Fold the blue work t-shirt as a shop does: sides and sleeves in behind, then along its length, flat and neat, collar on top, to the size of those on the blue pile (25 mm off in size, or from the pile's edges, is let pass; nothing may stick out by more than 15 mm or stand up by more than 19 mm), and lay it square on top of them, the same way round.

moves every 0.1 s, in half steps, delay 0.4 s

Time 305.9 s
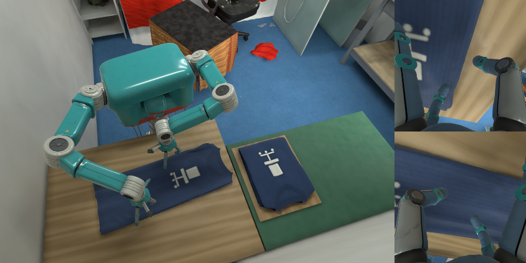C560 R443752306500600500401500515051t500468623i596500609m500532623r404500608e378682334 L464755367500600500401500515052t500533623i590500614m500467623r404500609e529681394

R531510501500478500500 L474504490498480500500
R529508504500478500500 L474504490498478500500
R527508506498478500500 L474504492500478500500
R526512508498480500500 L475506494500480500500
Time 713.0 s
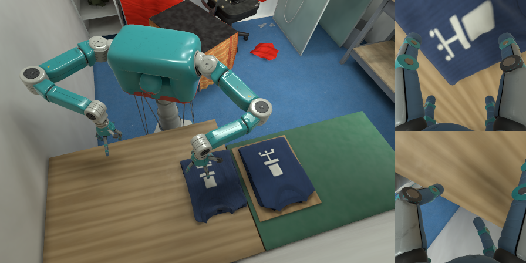C560 R394744380501599489400500492066t500460623i596500608m500540623r404500608e329677416 L504748348500600502548501412126t500572624i573500623m500428624r427500623e565694385

R504490499502486502500 L476480504498530502500
R506492499502484502500 L476480504498530502500
R506492501502484502500 L476482504500530500500
R506492501502484500500 L477482506500530500500
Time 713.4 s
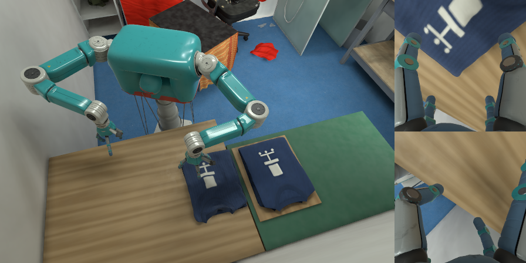C560 R396743380502600492402500480066t500460623i596500608m500540623r404500608e330676415 L497744348501600502526502403126t500572624i573500623m500428624r427500623e561693381

R506492501502484500500 L477482506500530500500
R506492501502486502500 L477482506500530500500
R506492501504486501500 L479486507500530500500
R506492501504484501500 L479486507500530502500
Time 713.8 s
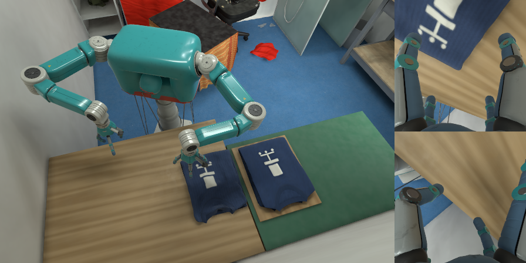C560 R397742380501600494405499469066t500460623i596500608m500540623r404500608e331676414 L492740348500600501503501400126t500572624i573500623m500428624r427500623e557692379

R504490501502484502500 L479486507500530502500
R504490501502486502500 L479488507500530500500
R506492501502486500500 L479488507500530500500
R506494501502488500500 L479490507500530500500
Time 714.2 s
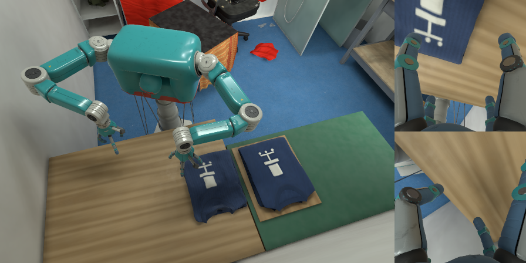C560 R398740380501600496409500458066t500460623i596500608m500540623r404500608e333675413 L487737349501600501480502402126t500572624i573500623m500428624r427500623e553691376

R504494501502490502500 L481492509500528500500
R502494502502490502500 L483494509500526500500
R502494502500492500500 L485494508500522502500
R502494502500494500500 L489494508498518502500
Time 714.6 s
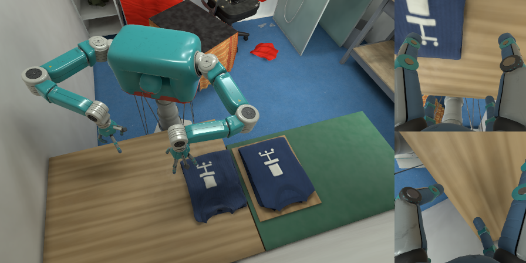C560 R399739380501600498415500448066t500460623i596500608m500540623r404500608e334675413 L482735350500600502457502410126t500572624i573500623m500428624r427500623e549690374

R502496502500494500500 L491496507498514500500
R502496502 L493496505500510500500
R502496502500498500500 L496496503500508500500
L498498502
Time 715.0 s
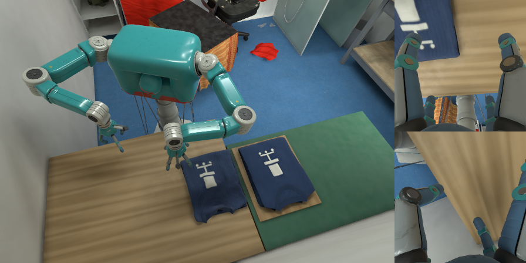C560 R400738380500600500419500442066t500460623i596500608m500540623r404500608e335675412 L478734352500600502440502420126t500572624i573500623m500428624r427500623e546690373

hold
hold
hold
Li501500500r499500500
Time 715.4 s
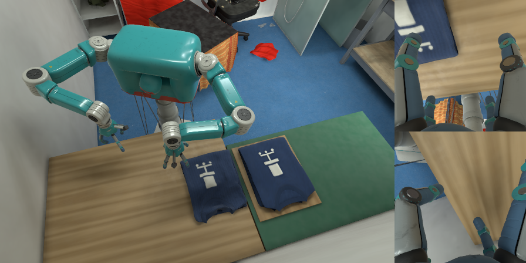C560 R400738380500600500421500439066t500460623i596500608m500540623r404500608e335675412 L477734352500600501433501425126t500572624i573500623m500428624r427500623e545690372

Li506500497r494500497
Li512500494r488500494
Li515500492r483500490
Li517500489r486500491
L500496502i513500490r490500493
Lr492500493
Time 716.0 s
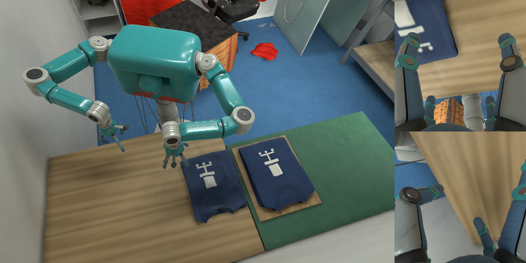C560 R400738380500600500421500439066t500460623i596500608m500540623r404500608e335675412 L476734352500600501433501426126t500572624i574500623m500428624r426500623e545690372

Li503500497
Li503500497
Lr498500498 B500500501
Li506500495r498500498 B499500504
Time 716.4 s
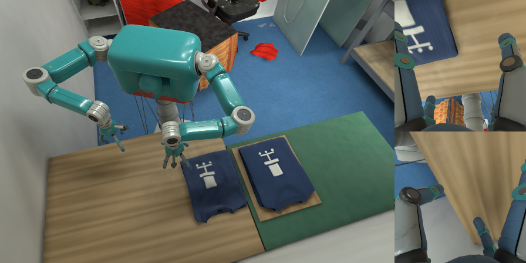C560 R400738380500600500421500439066t500460623i596500608m500540623r404500608e335675412 L476734352500600501433501426126t500572624i592500612m500428624r409500613e545690372

Lr498500498 B498500510
Li503500497 B497500517
Li502500498r498500498 B496501523
R502498502500498500500 L503498504r496500496 B495501528
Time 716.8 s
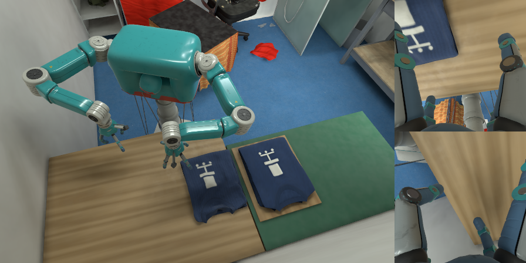C560 R400738380500600500421500439066t500460623i596500608m500540623r404500608e335675412 L476734352500600501433501426126t500572624i592500612m500428624r407500611e545690372

Li502500498 B494502533
Li503500497 B493503538
B492504544
B491506551
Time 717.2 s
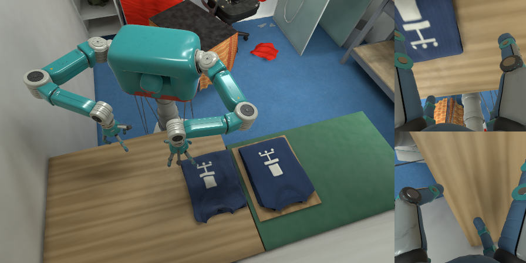C560 R404738379500600500424500435066t500460623i596500608m500540623r404500608e337675408 L482734356500600501437501422126t500572624i594500610m500428624r409500613e548690378

L502496502i502500498 B491507558
R502496500 B490508565
B488510570
B486512575
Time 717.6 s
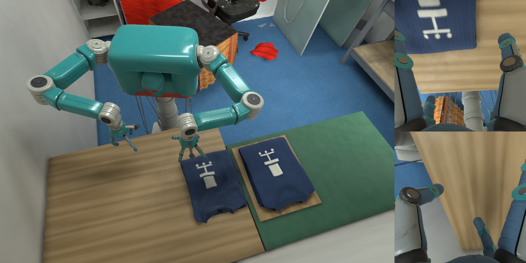C560 R413738378500600500432500427066t500460623i596500608m500540623r404500608e343675401 L493734363500600501445501416126t500572624i594500610m500428624r408500612e557690391

L500498502 B485514581
B484516588
R502500500 B483518594
Li503500497 B483520600
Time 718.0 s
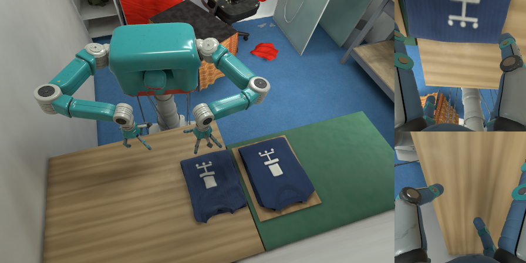C560 R428738377500600500444500417066t500460623i596500608m500540623r404500608e355675389 L509734375500600501459501409126t500572624i594500611m500428624r408500612e567690412

L500496502 B483522605
R502498500 Li502500498 B483524608
B483527610
B484529611
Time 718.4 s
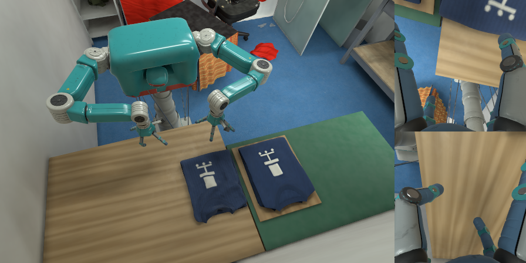C560 R445738380500600500461500408066t500460623i596500608m500540623r404500608e370675377 L525734394500600501478501402126t500572624i594500611m500428624r408500612e574690440

L500498500 B486532611
Li502500498 B487534612
B489537612
B490539612
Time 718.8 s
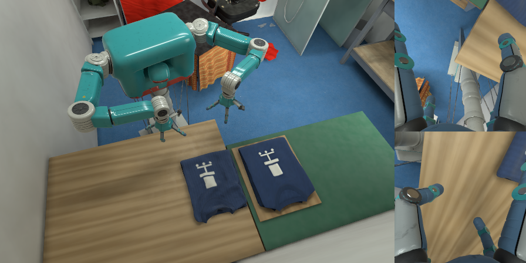C560 R465738388500600500485500401066t500460623i596500608m500540623r404500608e393675367 L539734421499600501502501400126t500572624i593500611m500428624r408500612e576690477

R502498500 Li502500498 B490541611
B490543611
Li502500498 B490545608
Li504500496 B490548606
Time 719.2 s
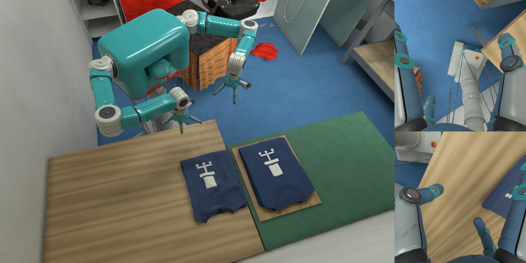C560 R484738400500600500510500400066t500460623i596500608m500540623r404500608e419675362 L547734450499600501527501404126t500572624i593500612m500428624r408500612e569690514

B491550604
B491552601
B490554595
B490557592
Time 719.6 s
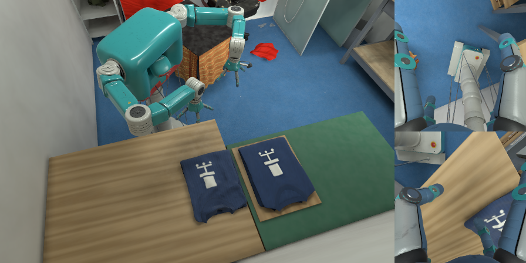C560 R500738415500600500534500406066t500460623i596500608m500540623r404500608e446675363 L549734479499600501550501413126t500572624i591500613m500428624r408500612e554690547

B491559590
R500498502 B492561583
B493564567
B493567550
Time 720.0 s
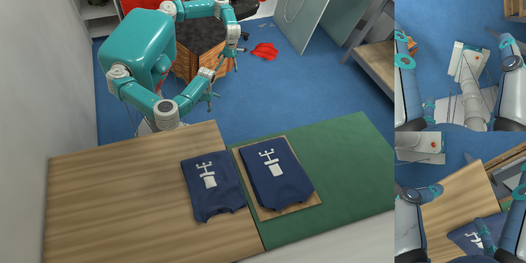C560 R512738431500600500553500415066t500460623i596500608m500540623r404500608e471675369 L546734505499600500567501426126t500572624i592500612m500428624r408500612e535690572

B492569545
L498496498500500500500 B491569554
Lr498500498 B491570561
B493572552
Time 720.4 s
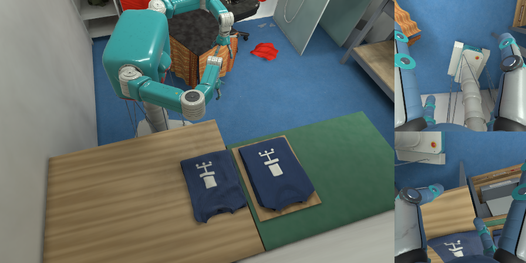C560 R521738449500600500570500429066t500460623i596500608m500540623r404500608e496675380 L539734528499600500582501442126t500572624i592500612m500428624r408500612e512690593

B495574534
R500498498 Lr498500498 B497576508
R499498494 L499496496 B497578490
L497494494 B495578492
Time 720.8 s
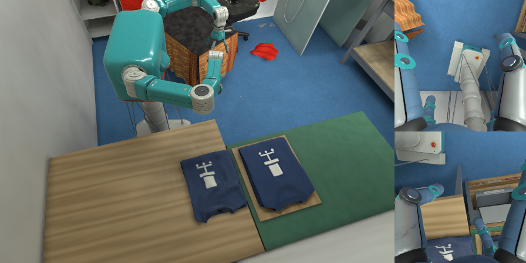C560 R524738460500600500579500438066t500460623i596500608m500540623r404500608e506675387 L532734541499600500588501453126t500572624i592500612m500428624r408500612e499690601

Lr496500497
R497496505 B498575524
L499500504 B508575519
Lr497500497 B520575490
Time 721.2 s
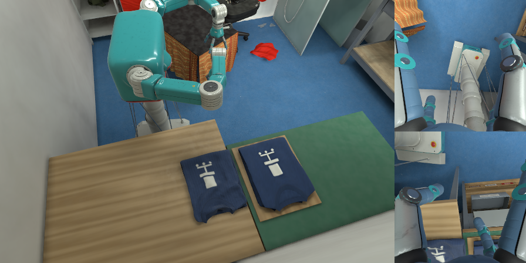C560 R526738462500600500580500440066t500460623i596500608m500540623r404500608e514675393 L532734543499600500589501455126t500572624i592500612m500428624r410500614e492690605

Lr497500497 B527574478
R499498494500502500500 Lr497500497 B534573477
B540572477
L502500502 B546571477
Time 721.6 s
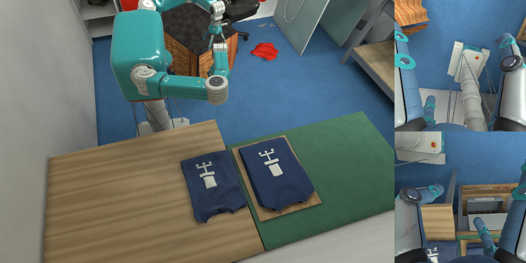C560 R530738471500600500584500446066t500460623i596500608m500540623r404500608e521675398 L531734552499600499592501462126t500572624i592500612m500428624r407500611e488690609

R501500496 B552570477
B557569477
B561568477
L500498500 B564566476
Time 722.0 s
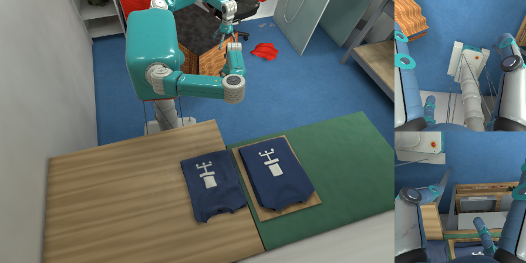C560 R549738473500600500584500446066t500460623i596500608m500540623r404500608e538675400 L549734554499600500592501462126t500572624i592500612m500428624r407500611e504690611

B565565476
B565564476
B565563476
B564561476
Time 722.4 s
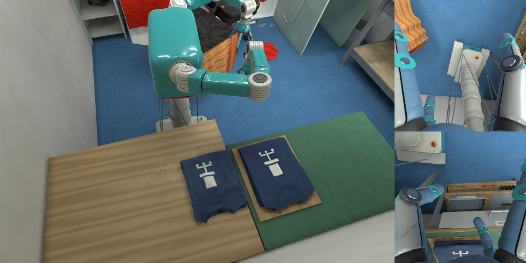C560 R576738475500600500584500446066t500460623i596500608m500540623r404500608e564675403 L576734557499600500592501462126t500572624i592500612m500428624r407500611e531690614

B560560476
B556559476
B551558476
B545557476
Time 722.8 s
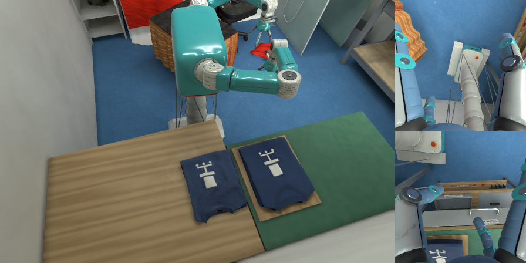C560 R610738480500600500584500446066t500460623i596500608m500540623r404500608e601675408 L610734561499600500592501462126t500572624i592500612m500428624r406500611e568690619

B538557476
Li502500498 B530556476
B522556476
Li504500496 B514556476
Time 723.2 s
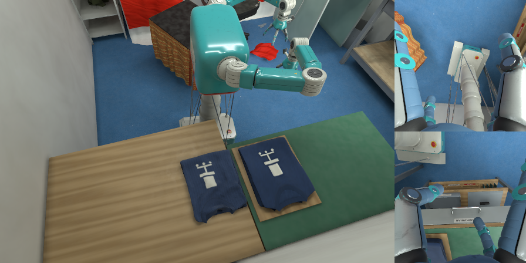C560 R633738483500600500584500446066t500460623i596500608m500540623r404500608e625675411 L634734564499600500592501462126t500572624i592500612m500428624r406500611e592690622

B505556476
Lr497500497 B500556473
B500555472
B503553471
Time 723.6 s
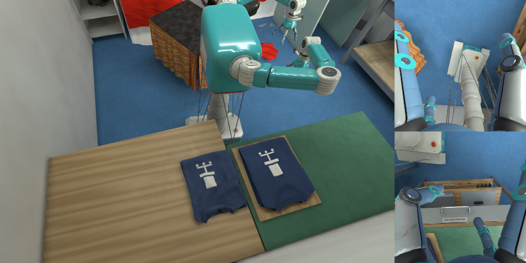C560 R644738484500600500584500446066t500460623i596500608m500540623r404500608e635675412 L645734565498600500592501462126t500572624i591500613m500428624r406500611e602690623

B508553454
R502498498 L502498498 B512552437
L499496494500502500500 B515550425
L500498498 B517548418
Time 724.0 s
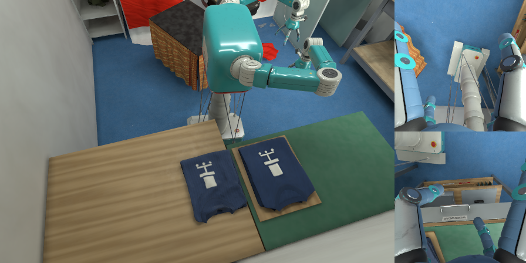C560 R646738482500600500582500443066t500460623i596500608m500540623r404500608e636675410 L648734563499600500591501459126t500572624i592500612m500428624r406500611e608690622

R500498500 L502500500 B520545411
B523542404
Li502500498 B525538399
R500498498 L500498498 B526535396
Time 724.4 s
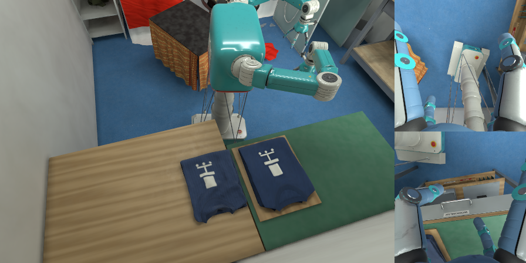C560 R650738472500600500576500435066t500460623i596500608m500540623r404500608e633675404 L661734552499600500586501449126t500572624i592500612m500428624r406500611e625690617

B528531395
Li502500498 B530527394
B530523393
B531519393
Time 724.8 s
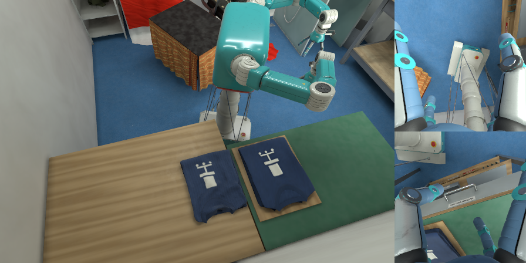C560 R652738453500600500561500420066t500460623i596500608m500540623r404500608e622675390 L680734530499600500574501432126t500572624i592500612m500428624r406500611e657690601

Li504500497 B531515397
B530512400
B528509404
R498498500 L498496500i503500497 B527506411
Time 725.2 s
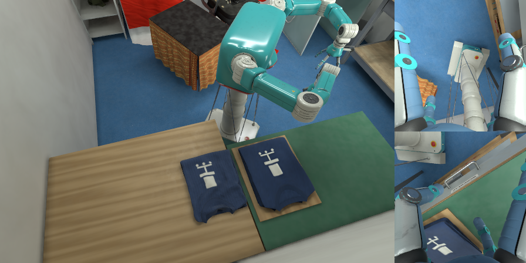C560 R651738432500600500540500408066t500460623i596500608m500540623r404500608e607675378 L696734499498600500556501417126t500572624i590500614m500428624r406500611e689690574

Li503500497 B525503419
Li503500497 B522500428
B519498442
B516496461
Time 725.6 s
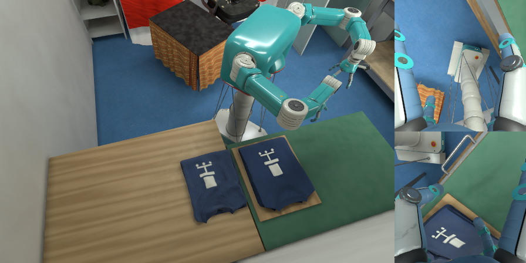C560 R646738413500600500520500402066t500460623i596500608m500540623r404500608e590675369 L704734469499600501536501407126t500572624i593500611m500428624r406500611e714690543

L501498504 B512494476
R500496502 B507493489
R499496504 L497496507500498500500
B502491501
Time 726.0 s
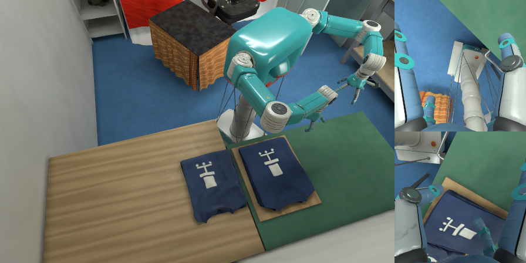C560 R637738399500600500502500400066t500460623i596500608m500540623r404500608e574675366 L705734444499600501519501402126t500572624i593500611m500428624r406500611e729690513

B502491499
B502491497
B502491495
L498496502 B502491495
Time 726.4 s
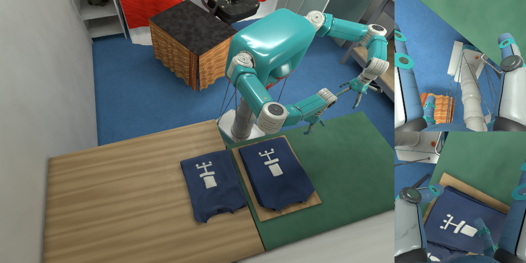C560 R636738396500600500498500400066t500460623i596500608m500540623r404500608e571675366 L705734439499600501516501401126t500572624i593500611m500428624r406500611e732690505

B502490493
B502490492
B502490492
B502489490
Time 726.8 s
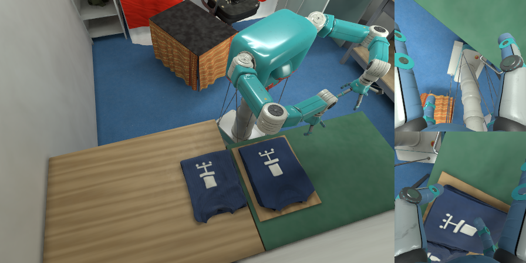C560 R636738395500600500497500400066t500460623i596500608m500540623r404500608e570675365 L705734436499600501515501401126t500572624i594500611m500428624r406500611e733690502

B503489488
Lr497500497 B503488488
R500498500 B503487489
B504486488
